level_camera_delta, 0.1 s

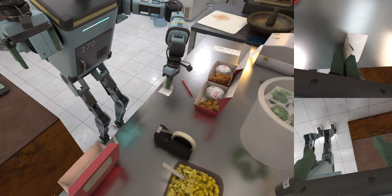R -356 300 479, 0 100 0, -58 0 -81, 110. L 89 652 683, -17 95 -24, -54 -30 -79, 2. Camera 670, -3 73 68, 100 4 0

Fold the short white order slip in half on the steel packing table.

R500500500 L499504499519500486499
